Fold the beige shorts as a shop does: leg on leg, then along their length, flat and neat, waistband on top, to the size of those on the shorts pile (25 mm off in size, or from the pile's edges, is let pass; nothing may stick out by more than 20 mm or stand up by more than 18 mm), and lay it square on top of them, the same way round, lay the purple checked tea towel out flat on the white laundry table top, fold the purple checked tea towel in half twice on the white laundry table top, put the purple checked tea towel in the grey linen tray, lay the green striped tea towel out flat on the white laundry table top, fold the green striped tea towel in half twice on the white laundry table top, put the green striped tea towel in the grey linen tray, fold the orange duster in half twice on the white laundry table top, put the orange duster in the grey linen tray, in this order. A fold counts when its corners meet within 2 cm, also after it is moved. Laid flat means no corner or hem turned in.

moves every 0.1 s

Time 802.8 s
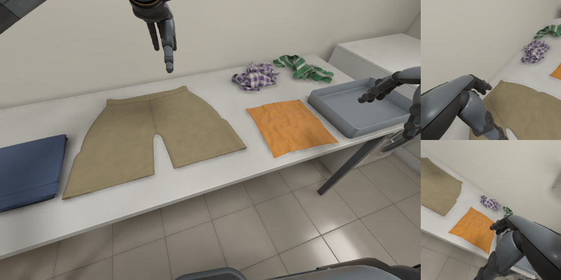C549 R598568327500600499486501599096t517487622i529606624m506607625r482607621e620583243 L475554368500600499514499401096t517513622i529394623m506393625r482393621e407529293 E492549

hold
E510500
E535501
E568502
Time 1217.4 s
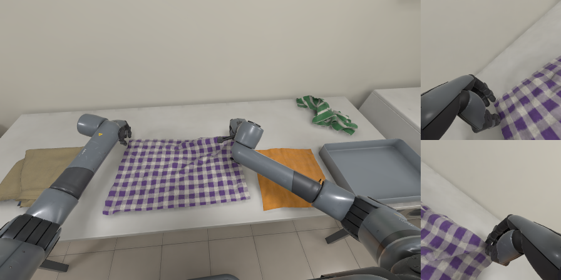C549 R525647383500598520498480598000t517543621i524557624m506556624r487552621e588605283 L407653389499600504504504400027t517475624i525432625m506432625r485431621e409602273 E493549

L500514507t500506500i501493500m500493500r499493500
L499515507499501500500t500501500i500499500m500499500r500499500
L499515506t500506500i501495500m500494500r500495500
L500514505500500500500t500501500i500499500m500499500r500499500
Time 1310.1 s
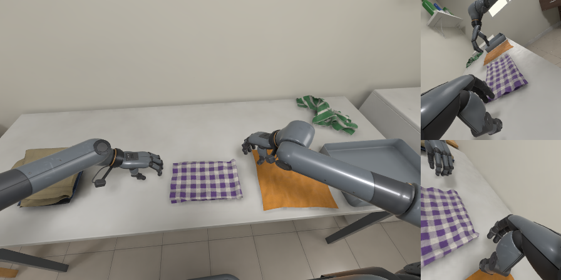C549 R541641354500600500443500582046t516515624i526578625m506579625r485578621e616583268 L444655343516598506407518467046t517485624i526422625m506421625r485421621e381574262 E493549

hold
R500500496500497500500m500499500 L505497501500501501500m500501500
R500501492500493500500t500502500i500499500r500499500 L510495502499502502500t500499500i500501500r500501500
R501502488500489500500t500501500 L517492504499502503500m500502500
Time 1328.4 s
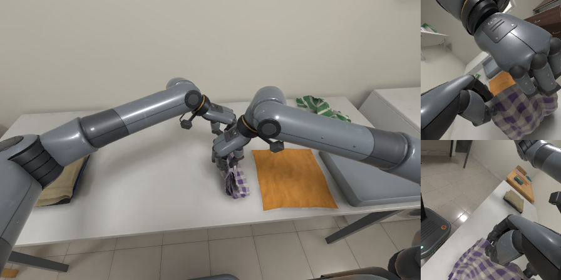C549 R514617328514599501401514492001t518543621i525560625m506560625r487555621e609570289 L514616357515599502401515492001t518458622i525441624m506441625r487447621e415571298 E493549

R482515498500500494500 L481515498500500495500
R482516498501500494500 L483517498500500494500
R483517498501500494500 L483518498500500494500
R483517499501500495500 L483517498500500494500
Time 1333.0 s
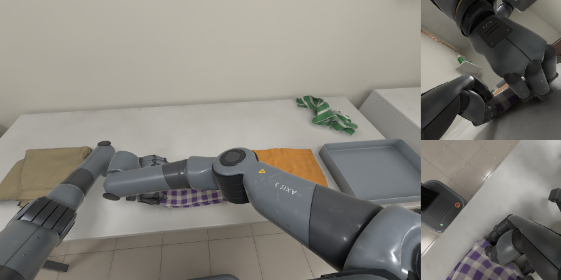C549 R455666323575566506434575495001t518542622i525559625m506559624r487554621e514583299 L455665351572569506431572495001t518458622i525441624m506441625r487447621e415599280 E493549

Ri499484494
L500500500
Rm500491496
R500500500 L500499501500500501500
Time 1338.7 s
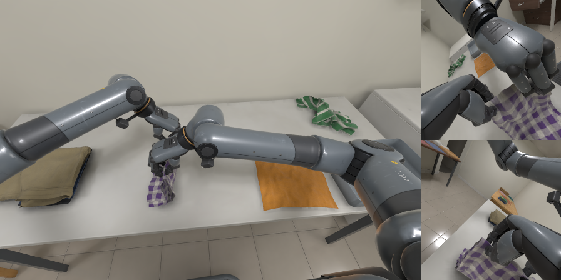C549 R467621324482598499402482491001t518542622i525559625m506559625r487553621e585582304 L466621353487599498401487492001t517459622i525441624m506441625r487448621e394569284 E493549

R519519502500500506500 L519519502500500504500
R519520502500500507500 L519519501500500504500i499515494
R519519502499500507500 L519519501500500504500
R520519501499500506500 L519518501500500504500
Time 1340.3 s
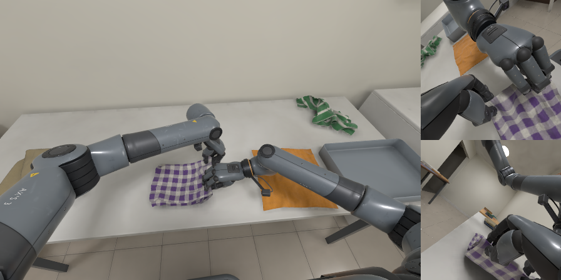C549 R501653327443582495418443493001t518542622i525559625m506559625r487553621e604597273 L500652355462592496408461493001t517459622i525442624m506442625r487448621e431579300 E493549

R521516502500500506500e498508489 L521515502500500504500
R522516502499500506500e496510490 L522514502500500504500
R522515501499500506500e496509492 L522514501500500503500
R521514501500500505500e496507494 L522514502500500503500
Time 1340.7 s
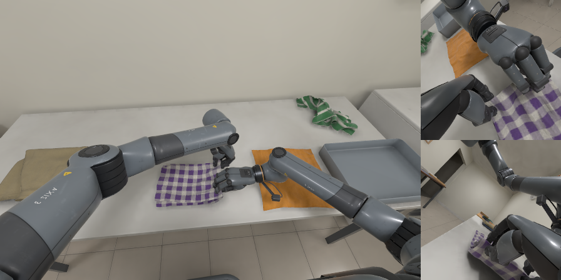C549 R510660328436576495424436493001t518542622i525559625m506559625r487553621e603601269 L510659356456590495410456493001t517459622i525442624m506442625r487448621e446581301 E493549

R520512502500500504500e496506496 L520512502500501503500
R517511502499500504500e496505498 L517510501500501502500
R513508501499500503500 L513507501501500501500
R509505500500500502500 L509504501501500501500
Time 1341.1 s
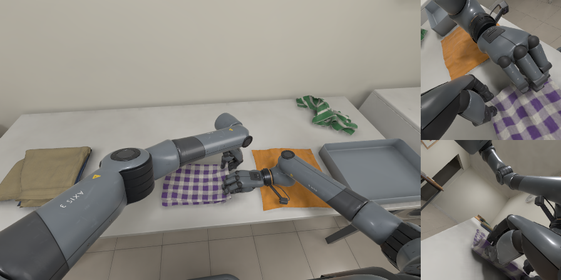C549 R517664328431572495428431494001t518542622i525559625m506559625r487553621e601603267 L517663357453588496412453493001t517459622i525442624m506442625r487448621e460581299 E493549

R504502500 L505502500
Le504496501
hold
hold
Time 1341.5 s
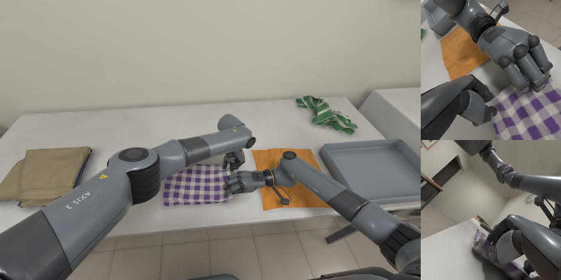C549 R519665329431572495428430494001t518542622i525559625m506559625r487553621e601604267 L518664357452588496412452493001t517459622i525442624m506442625r487448621e463580298 E493549

hold
hold
hold
L499500500
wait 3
Rt502517493i499486495m500492496 Lt502482493i499512496m500508497
Rt501513495i499489496m500493497 Lt501486495i499510497m500507497
Rt501511496m500494497 Lt501488495i499509497m500506497r500499500
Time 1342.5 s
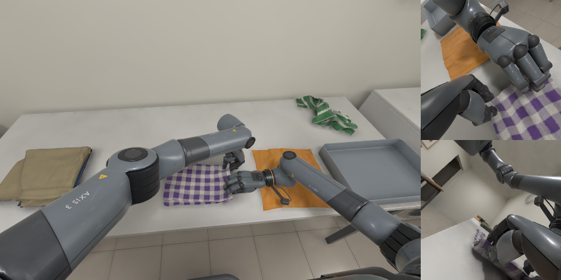C549 R519665329431572495428431494001t518542622i525559625m506559625r487553621e601604267 L518664357453588496412452493001t517459622i524442624m506442625r487448621e463580298 E493549

Rt500504499i499493498m500496498r500502500 L500499500t501495498i500505499m500503498r500497500e500495503
Rt500494501i500500499m500501499r499507500 Lt500505500i500498500m500498499r499492500e500493503
R501499500t499491502i500502500m500502500 L501499500t500508501i500496500m500497500r499492500
Rt499491502r499506500 Lt499509501m500497500
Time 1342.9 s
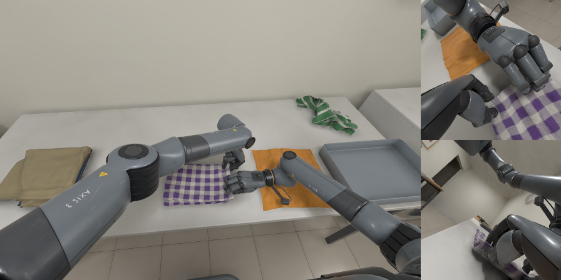C549 R519665329431572495428431494004t517539623i525559624m506559624r487557621e601604267 L518664357452588496412452493003t517461622i525442624m506441624r487443621e463578299 E493549

Rm500502500 Lr500497500
R500500500t500495500i500503500m500503500r500504500 Lt500505500i500497500m500497500r500496500
R501500500 Lt500502500
R502500500t500497500i500504500m500504500r500504500 L502499500t500504500i500496500m500495500r500495500
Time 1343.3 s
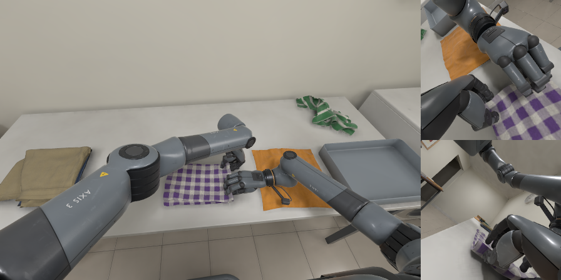C549 R519665329431572495428430494016t517530624i525563625m506563625r486563621e601604267 L518664357453588496412452493016t517470623i525437624m506437624r486437621e463578299 E493549

R503500500t500497500i500504500m500503500r500503500 L504499500
R505499500t500496500i500504500m500504500r500504500 L505499500t500505500i500495500m500495500r500495500
R507499500t500496500i500504500m500504500r500504500 L506499500
R509498501t500496500i500503500m500504500r500504500 L507497500500500498500t500504500i500495500m500496500r500496500
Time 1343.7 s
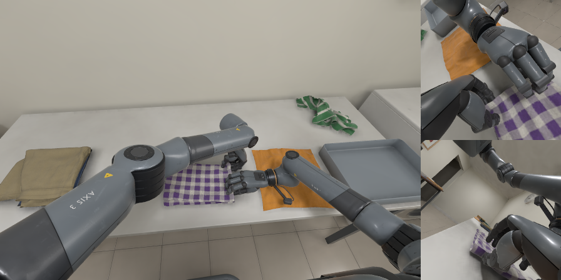C549 R521664329431572495428431494024t516526624i525567625m506567625r486567621e602603267 L521664357453588496412452493026t517474623i525432624m506432624r486432621e466578298 E493549

R511497501t500496500i500504500m500504500r500504500 L507494501500500495500e493494505
R513494501500500499500t500496500i500504500m500503500r500504500 L506489501501500492500t500503500i500497500m500497500r500497500e479491510
R514489501500501498500 L503483501501499490500e468492511
R512484500500502496500i500502500m500502500 L500477500501499488500t500503500i500498500m500498500r500498500e461492511
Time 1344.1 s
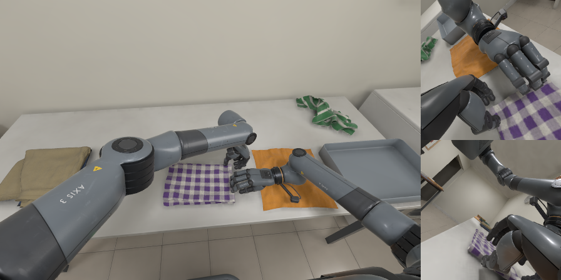C549 R527661329432573495427432494033t516522624i526572625m506571625r485572621e605601265 L523659357462593497408462492032t517477623i526429624m506429625r485428621e458575301 E493549

R508481500500504493500 L496472499501500488500
R506479500500505491500t500499500i500501500m500502500r500501500 L494472499501500488500m500498500r500499500
R505481499500505492500 L492479499501500489500m500499500r500499500
R504485500500505493500e515478496 L490486499501499490500
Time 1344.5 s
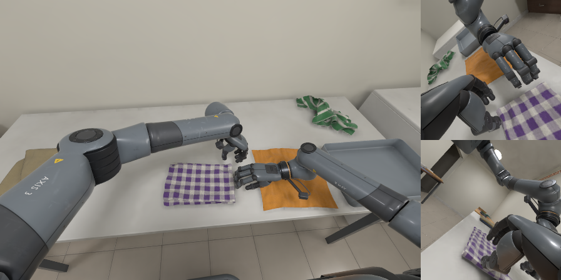C549 R531653330441581500419441499035t516521624i526573625m506573625r485573621e613592262 L522648357480598499402479492036t517479623i526427624m506427625r485427621e441572304 E493549

R503490501499506494500 L488493498501498491500
R503492501499507495500 L483497497501497492500
R503493502499508496500 L478498496501496493500
R502493503499508496500 L474498494501496493500
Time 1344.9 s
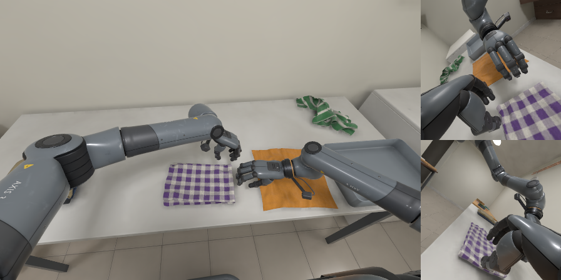C549 R532650330448585504415448509036t516521624i526573625m506573625r485573621e618584260 L515645356492600500401492487036t516479623i526427624m506427625r485427621e427574301 E493549

R502494503499507496500 L470499492501496492500
R502495504499507496500 L467499491501497492500
R501495505499508496500 L465499490501497493500e461500480
R501495506499508496500 L463499489501496493500e462498478
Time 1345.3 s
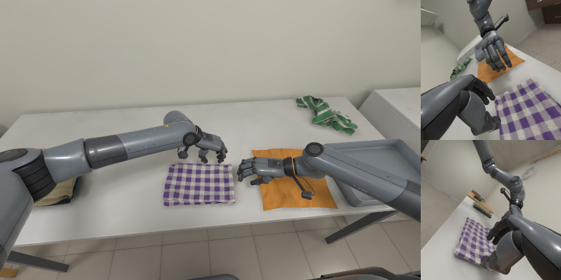C549 R534647332454588508414453520036t516521624i526573625m506573625r485573621e621579260 L502645352504600502402504482036t517479623i526427624m506427625r485427621e409575294 E493549

R501495506500507495500 L462500489501497493500
R501496506500507495500 L462500489501497493500
R501496506499507496500 L462500488501496493500
R501497507499508496500 L463500488501496493500
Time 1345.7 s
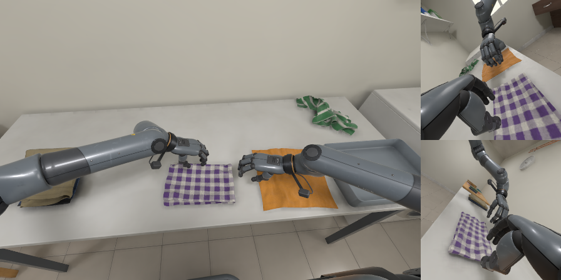C549 R534646335462592512413460530036t516521624i526573625m506573625r485573621e622572262 L485644347515599505404515476036t517479623i526427624m506427625r485427621e394575281 E493549

R501497507499508495500 L465500488501497493500
R501496506499508495500 L467500488502497492500
R502497507499509496500 L469501488502496492500
R503497507499509497500 L472503487502495493500
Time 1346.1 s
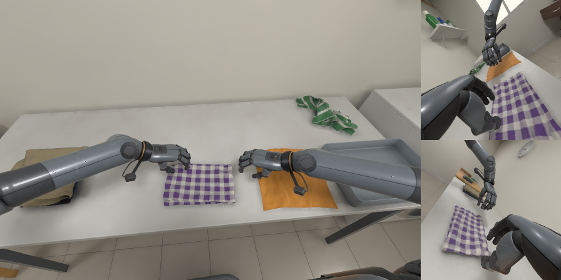C549 R535645338469594514415466540036t516521624i526573625m506573625r485573621e623562267 L472644343525597508407526472036t517479623i526427624m506427625r485427621e384575268 E493549

R501497505498507498500 L476503488502495493500e487498475
R499497503498506498500 L479504488502496494500
R500498504498508498500 L478505486503496494500
R501497507498510497500 L474508482503495493500
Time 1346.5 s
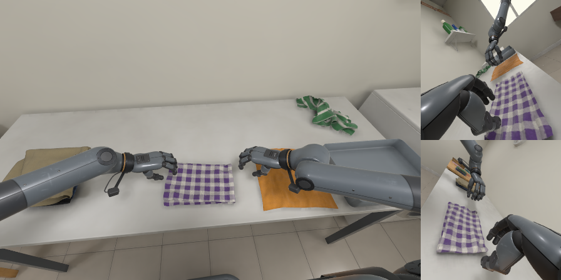C549 R535644340475596514419471552036t516521624i526573625m506573625r485573621e623565264 L460646337534593515414537466036t517479623i526427624m506427625r485427621e378575255 E493549

R502497509498510497500 L471510480504494491500
R502497509498510497500 L470512480504494491500
R501498509498511496500 L474513482504494491500
R500498510498511496500 L477514484504494491500
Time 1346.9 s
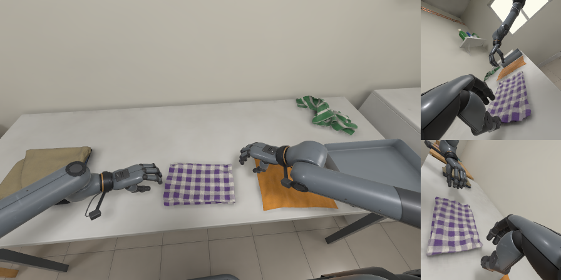C549 R537642345482597514428477565036t516521624i526573625m506573625r485573621e622576260 L448650329544586524423551461036t517479623i526427624m506427625r485427621e377581239 E493549

R500498510498510497500 L481514487504494492500
R500499509498510497500 L485514491503494492500e512524474
R499500509497511497500e492516503 L488514494502495494500e513523481
R499500510497511497500 L491515496501498497500e509515491
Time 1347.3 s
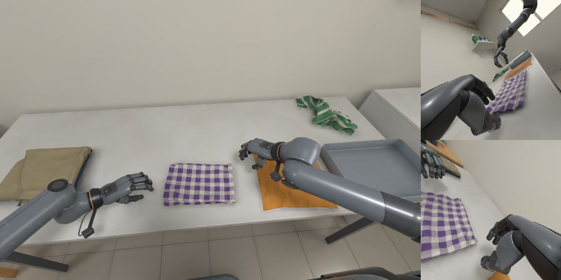C549 R536642349489599512438483577036t516521624i526573625m506573625r485573621e618584260 L441656325551579533433561457036t517479623i526427624m506427625r485427621e381590227 E493549

R499500511497509497500 L494514499
R498500510497508497500 L496513500
R498499507497507498500 L498511500
R499499505498505499500 L499509499
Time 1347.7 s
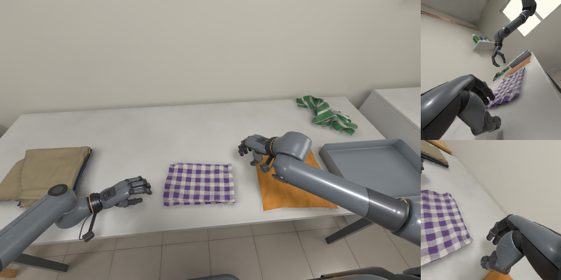C549 R536642352494599509448490585036t516521624i526573625m506573625r485573621e614589263 L439662325552579533434562457036t517479623i526427624m506427625r485427621e384594227 E493549

R500500503499503499500 L499505500
hold
L500500500
hold
hold
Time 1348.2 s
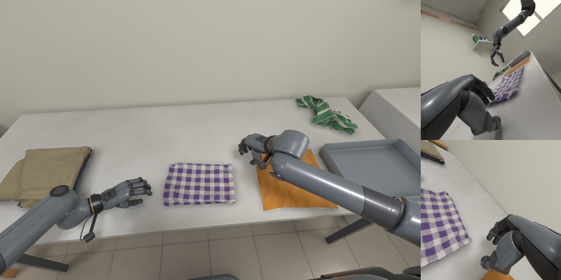C549 R536642353495600508451491586036t516521624i526573625m506573625r485573621e613590264 L439663325552579533434561457036t517479623i526427624m506427625r485427621e384595227 E493549

R499500500500501500500 L502494502499497502500
R497501501499503499500t501499500i500501500r500501500 L504487505498494503500t500501500i500499500
R495502502499505499500 L506480507496492505500
R494502503499506499500 L508477510495490507500m500499500r500499500e479462511
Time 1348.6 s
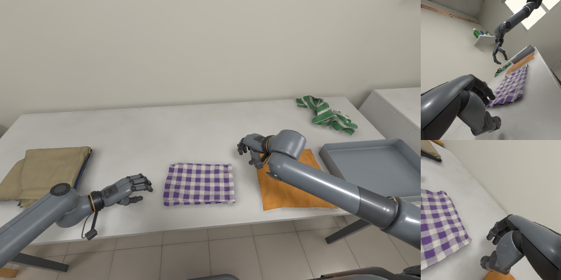C549 R535642354496600507454492589036t517520624i526574625m506573625r485574621e612592265 L440658327546582534435557450037t516480623i526427624m506427625r485427621e381589227 E493549

R493503503499507500500t500499500 L510477512494489507500
R493504503499507500500 L509481511495489506500
R496503502499504499500 L505488507497493504500e491470518
L501495502499497501500e498493502
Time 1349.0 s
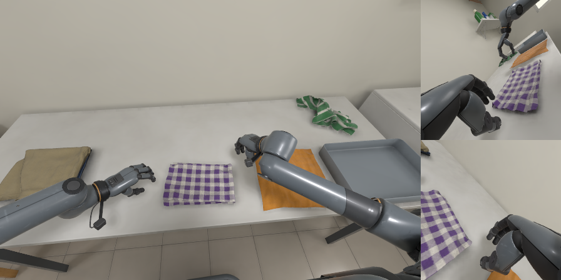C549 R532644355498600505462494592037t517520624i526574625m506573625r485574621e608597266 L443651331533588533438547437037t516480623i526426624m506426625r485426621e373571236 E493549

R500499499500500500500 Le502508493
Le503512490
Le504514488
Le506518486
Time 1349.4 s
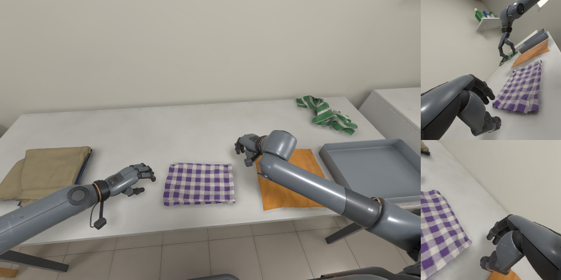C549 R532643355498600505462494592037t517520624i526574625m506573625r485574621e608596267 L443650331533588533439547437038t516480623i526426624m506426625r485426621e375575233 E493549

Le508522483
L500501500e511526481
Le516530479
Rm500501500 L500501500500499501500e519531480
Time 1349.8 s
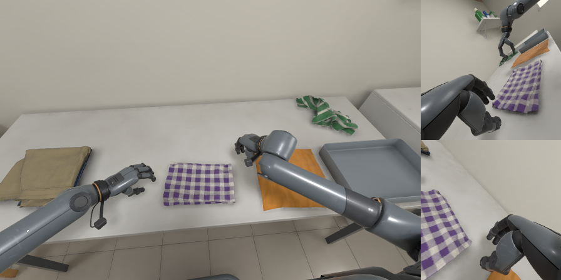C549 R532643355498600505462494592037t517520624i526574625m506573625r485574621e608596267 L443650331534588533439547437038t516480623i526426624m506426625r485426621e380587225 E493549

R497502501500502500500 L502500504498496503500e516525487
R494503502499505500500 L506497509496492504500e516523494
R493503503498506500500 L510496513494490505500e523530498
R492504504498506499500 L513498515493489505500
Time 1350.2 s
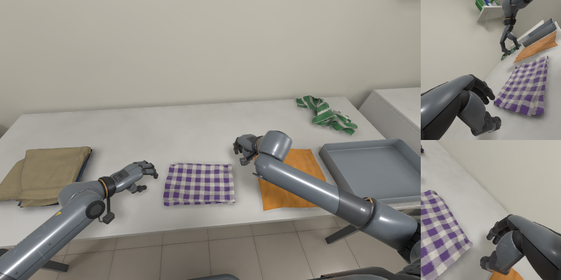C549 R530645356498600504468496595038t517520624i526574625m506574625r485574621e605599268 L446650334526592530443540428038t516480623i526426624m506426625r485426621e388599221 E493549

R491504504499505499500 L513499518493488504500
R490504504499505500500 L514500520492488504500
R490505504498506500500 L516500520492488504500
R489505504498506500500 L517501521492488505500
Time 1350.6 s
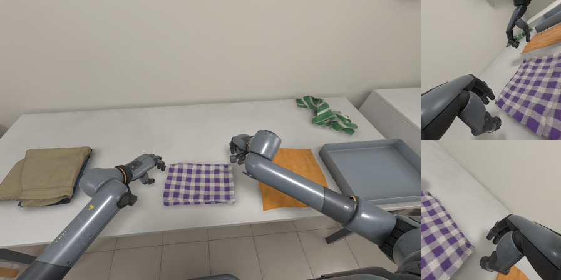C549 R526646357499600502476498597038t517520624i526574625m506574625r485574621e599603271 L452650342516596522455527415038t516480623i526426624m506426625r485426621e403613227 E493549

R489505504498506499500 L517501522492488505500
R489505504498505499500 L517502522492488504500
R489507504499505500500 L516502521492488504500
R489508503499506500500 L516503520492489504500
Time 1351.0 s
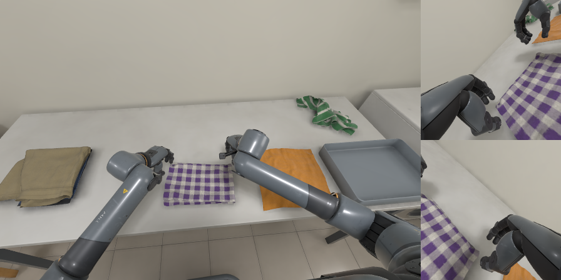C549 R521649359500600499484501599038t517520624i526574625m506574625r485574621e593606275 L459651351507599511470513405038t516480623i526426624m506426625r485426621e416619241 E493549

R489509502498506499500 L514504520492489504500
R488511501498506499500 L512504519492488504500
R489514500499504500500 L509508516494490503500
R490517500500502500500 L507514512497495502500
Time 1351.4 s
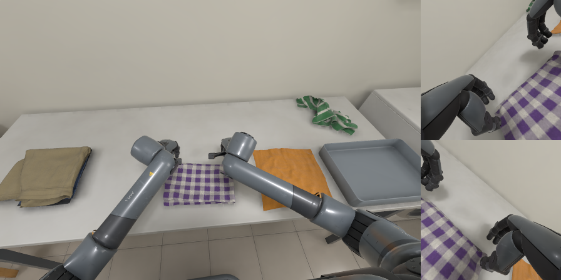C549 R516654359500600496492504600038t517520624i526574625m506574625r485574621e586609277 L464654359500600500486500401038t516480623i526426624m506426625r485426621e425620253 E493549

R492518499 L504516509499498501500
R494517499 L502516506
R497512499 L501512503500500500500
R499505500 L500506501
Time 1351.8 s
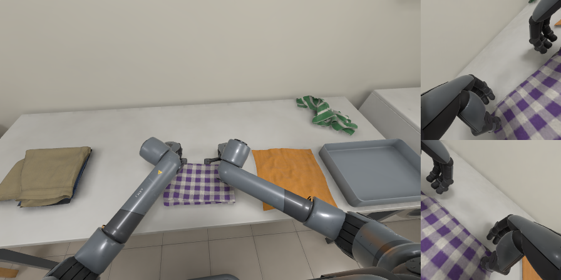C549 R514661359501600496493504600038t517520624i526574625m506574625r485574621e583611276 L465660362499600498488498401038t516480623i526426624m506426625r485426621e428619256 E493549

hold
hold
R499501499 L501500502
R499502498499501500500 L502501504
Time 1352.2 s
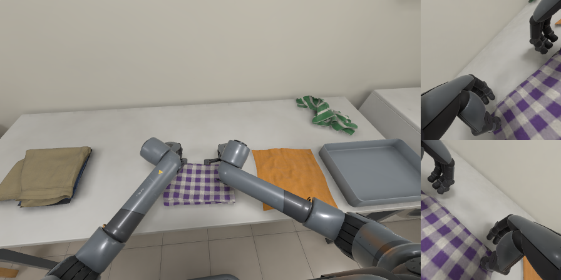C549 R513662359501600496493504600038t517520624i526574625m506574625r485574621e583611276 L466661363499600498488498401038t516480623i526426624m506426625r485426621e428619256 E493549

R500503498 L503503505
R500504499 L502505504
R500506499 L501506502
R500507499 L500507500
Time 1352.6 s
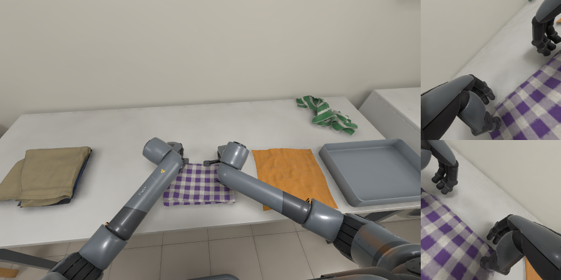C549 R513664359500600495494505600038t517520624i526574625m506574625r485574621e583612276 L466663364499600498488498401038t516480623i526426624m506426625r485426621e429619258 E493549

R500508499 L500507500
R500507500 L500507500
R500505500 L500506500
R500504500 L500504500
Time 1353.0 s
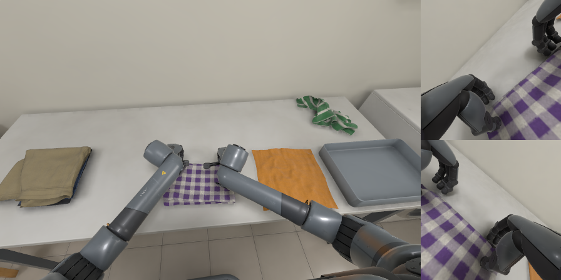C549 R513667358501600496494504600038t517520624i526574625m506574625r485574621e582612275 L466666364499600498488498401038t516480623i526426624m506426625r485426621e430619258 E493549

L500502500
hold
R500500500
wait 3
R500501500 L500501500
R500503500 L500503500
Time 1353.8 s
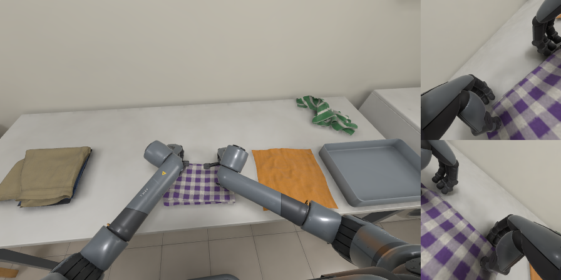C549 R513667359501600496494504600038t517520624i526574625m506574625r485574621e582613275 L466666364499600498488498401038t516480623i526426624m506426625r485426621e430619258 E493549

R500504500 L500504499
R500504500 L500504499
R500504500 L500504500
R500505500 L500504500t501501501
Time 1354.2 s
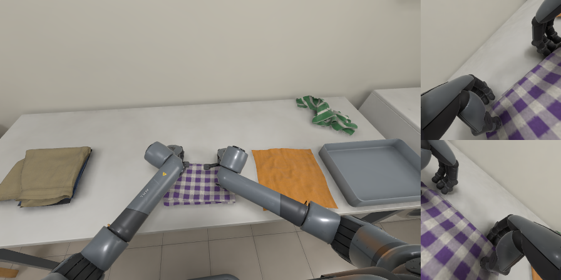C549 R513669359500600496494504600038t517519624i526574625m506574625r485574621e581613275 L466668364499600498488498401037t516480623i526426624m506426625r485426621e430619258 E493549

L500504500
hold
R501505500 L500505500t501502500
Ri500501500 Lt501502500
R501505499500500500500
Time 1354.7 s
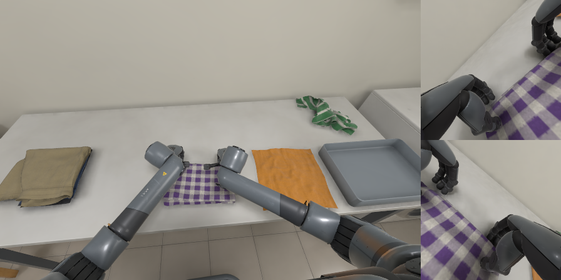C549 R513669359500600496494504600038t517519624i526574625m506574625r485574621e581613276 L466668365499600498488498401037t516480623i526426624m506426625r485426621e430619258 E493549

hold
hold
Lt502502501
Lt502503501
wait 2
R500505500499500500500t501499500 L500504500
hold
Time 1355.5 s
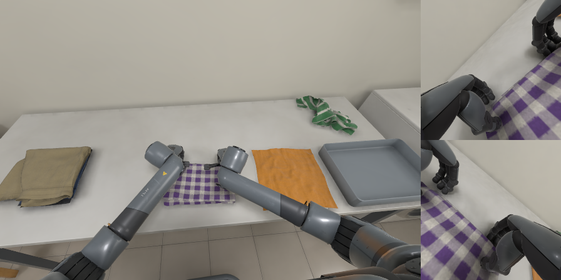C549 R513669359500600496494504600038t517519624i526574625m506574625r485574621e581613276 L466668365499600498487498401038t517481624i526426624m506426625r485426621e430619258 E493549

hold
hold
L500505499499500499500
hold
hold
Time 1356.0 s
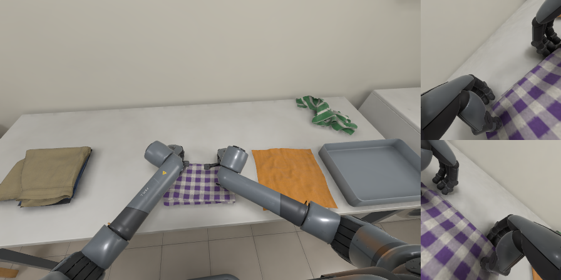C549 R513669359500600496494504600038t517519623i526574625m506574625r485574621e581613275 L466668365500600497487497401038t517481624i526426624m506426625r485426621e430619259 E493549

L499504500500500500500
Lt502502500
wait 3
L500505500499500500500
L500505500498500500500
hold
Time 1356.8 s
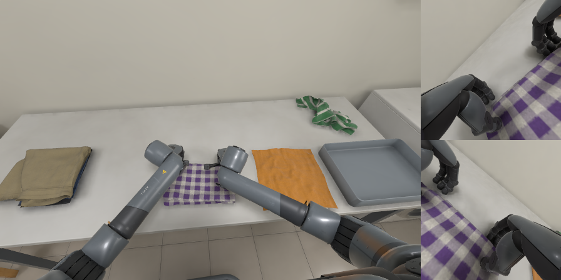C549 R513669359500600496494504600038t517519623i526574625m506574625r485574621e581613276 L466668365500600496487496401039t518482624i526427624m506426625r485426621e430619259 E493549

R500506500 Li500499501
hold
Ri500501501 L500505499t500500501
Li500498500
